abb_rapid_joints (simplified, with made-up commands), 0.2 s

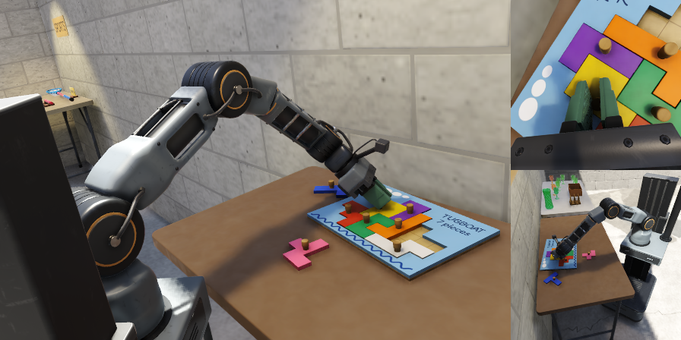R joints 36 57 74 -57 47 -73, 486 -450 41, -16 -65 -75, -97 23 0, 13. Torso joints 448. Base. Camera -474 -359 502, 92 18 -34, 13 -98 -16
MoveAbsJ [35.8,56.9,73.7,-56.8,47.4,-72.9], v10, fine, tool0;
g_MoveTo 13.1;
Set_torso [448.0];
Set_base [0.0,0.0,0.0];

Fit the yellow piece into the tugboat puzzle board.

MoveAbsJ [35.8,57.1,73.6,-56.9,47.3,-72.8], v10, fine, tool0;
g_MoveTo 38.1;
Set_base [0.1,0.0,0.0];
